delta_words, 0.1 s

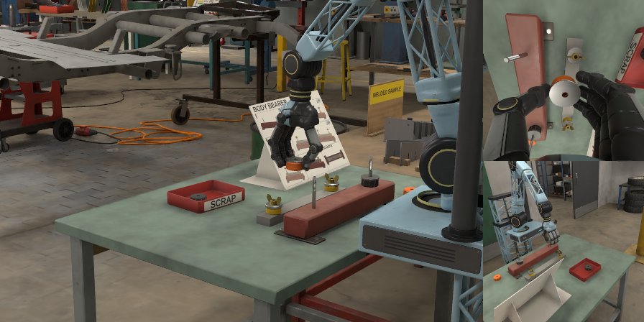R 157 551 2177, -4 100 3, -77 -5 63, 46, tips 0 -34 175, 30 30 177, 0 35 178, -30 30 177. Base. Camera 727, 0 25 97, 100 0 0

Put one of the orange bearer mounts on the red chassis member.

R right 31 up 14 near 37 tipright 1 close 14t500504499i500500500m500493499r500500500 B500500500
